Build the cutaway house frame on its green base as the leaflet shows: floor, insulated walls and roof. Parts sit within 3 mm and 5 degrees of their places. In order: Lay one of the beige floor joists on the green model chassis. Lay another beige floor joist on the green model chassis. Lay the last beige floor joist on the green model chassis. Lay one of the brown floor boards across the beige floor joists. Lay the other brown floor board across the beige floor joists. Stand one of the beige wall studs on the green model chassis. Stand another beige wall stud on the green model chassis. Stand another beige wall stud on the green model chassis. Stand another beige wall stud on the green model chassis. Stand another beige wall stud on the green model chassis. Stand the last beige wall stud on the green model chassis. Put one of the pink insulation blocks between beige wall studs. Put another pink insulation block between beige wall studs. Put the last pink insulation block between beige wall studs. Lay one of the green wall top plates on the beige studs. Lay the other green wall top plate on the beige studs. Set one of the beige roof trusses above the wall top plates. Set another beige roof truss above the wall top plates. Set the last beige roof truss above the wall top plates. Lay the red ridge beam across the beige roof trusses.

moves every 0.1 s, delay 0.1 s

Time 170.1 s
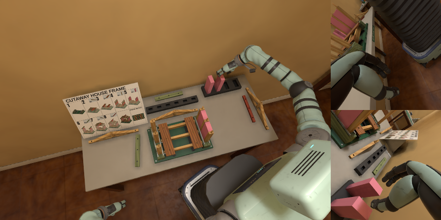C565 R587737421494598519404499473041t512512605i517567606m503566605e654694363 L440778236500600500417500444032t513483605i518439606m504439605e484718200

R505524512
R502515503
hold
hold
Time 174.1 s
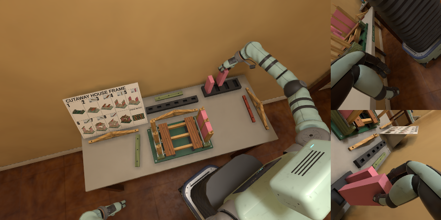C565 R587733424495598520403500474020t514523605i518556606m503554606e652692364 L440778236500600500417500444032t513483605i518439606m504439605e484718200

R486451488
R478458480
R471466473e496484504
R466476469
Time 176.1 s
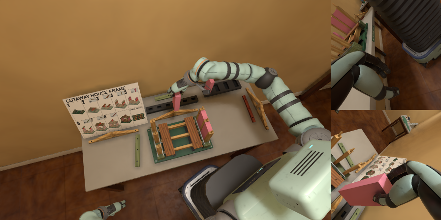C565 R508691354496598519404501474020t514523605i518556606m503554605e600668360 L440778236500600500417500444032t513483605i518439606m504439605e484718200

R462490465
R462490465
R464492467
R473500475
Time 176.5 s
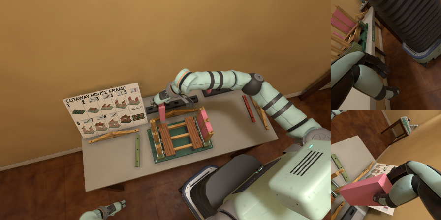C565 R493688340496598519404501474020t514523605i518556606m503554605e587664351 L440778236500600500417500444032t513483605i518439606m504439605e484718200

R483507484
R493506493
hold
R502499500
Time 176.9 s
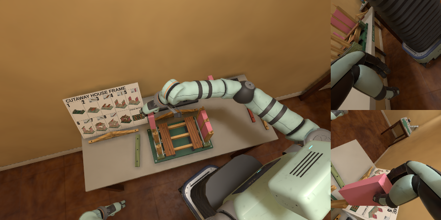C565 R484690332495598519404501474020t514523605i518556606m503554605e578663343 L439778236500600500417500444032t513483605i518439606m504439605e484719200

hold
R502498499
hold
R502499500
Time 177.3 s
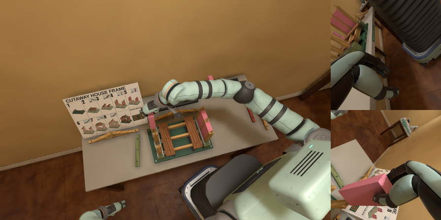C565 R484690332495598519404500474020t514523605i518556606m503554605e578664343 L440778236500600500417500444032t513483605i518439606m504439605e484719200

R502500500500496499500
R503504500499492499500
R503516500499494499500
R502525500
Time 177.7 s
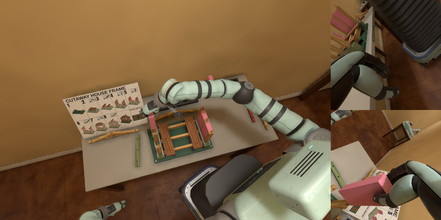C565 R484692332495598518406501467020t514523605i518556606m503554605e578666343 L440778236500600500417500444032t513483605i518439606m504439605e484718200

R502517499
R502505499
hold
hold
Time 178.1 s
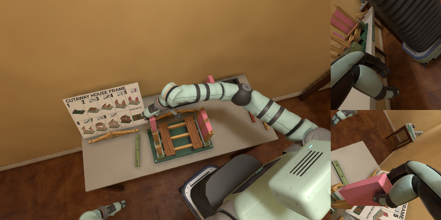C565 R484699332495598518406502466020t514523605i518556606m503554605e579669343 L440778236500600500417500444032t513483605i518439606m504439605e484719200

hold
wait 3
R503498500
hold
hold
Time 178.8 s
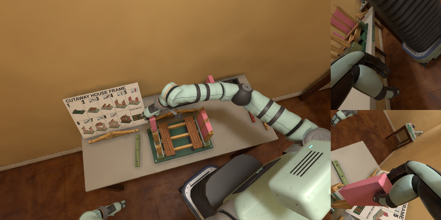C565 R484699332495598518406502466020t514523605i518556606m503554605e579669344 L440778236500600500417500444032t513483605i518439606m504439605e484719200

hold
R502502500
R502506500
R501510500
R501515500
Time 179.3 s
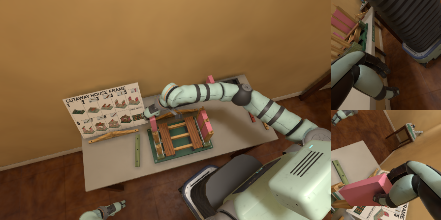C565 R484701332495598518406502466020t514523605i518556606m503554605e579671344 L440778236500600500417500444032t513483605i518439606m504439605e484719200

R502526500
R503537499
R502544499t497504499m500499500
R502548500t497507499m501498500
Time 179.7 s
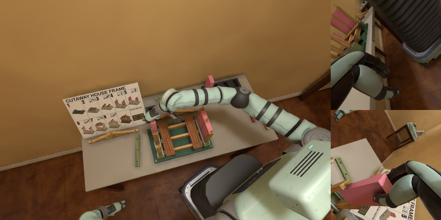C565 R484712332495598518406502466020t514523605i518556606m503554605e580678344 L440778236500600500417500444032t513483605i518439606m504439605e484719200

R502549500t497509498m501497499
R502545499t498513497m501495498
R502534499t500516496m500493497
R502522500t501519495m500491496
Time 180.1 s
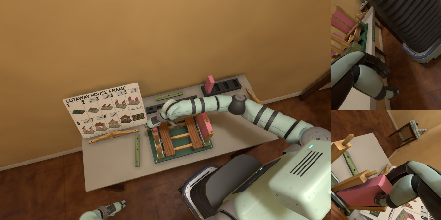C565 R484736332495598518406502466021t511522605i518555605m504556606e581692340 L440778236500600500417500444032t513483605i518439606m504439605e484719200

R502510499
hold
R502501501t501505499m499497500
Rt502507498m499495499
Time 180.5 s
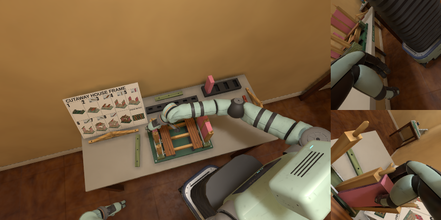C565 R484740332495598518406501466020t510523605i518556606m504556605e581693340 L440778236500600500417500444032t513483605i518439606m504439605e484718200

Rt502509497m499493499
Rt503513496m500491498
R502496500t503516495m501490497
R502486499t504517495m502490496
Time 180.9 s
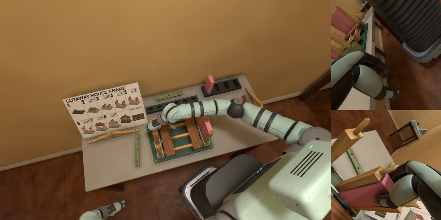C565 R484741332495598518406502466019t511523604i518555605m502554606e581693340 L440778236500600500417500444032t513483605i518439606m504439605e484719200

R502475499
R502468499
R502466500e498480505
R502466500
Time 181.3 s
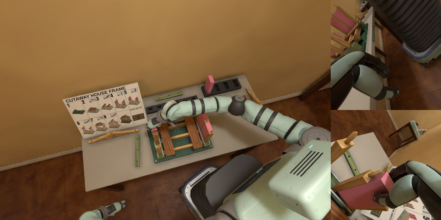C565 R484732332495598518406501466019t515523605i518556606m504554606e581689342 L440778236500600500417500444032t513483605i518439606m504439605e484719200

R502466500t497504500m499499498
R502466500t496506499m498499497
R501466499t496509499m497499497
R501466499t498513498m498497497
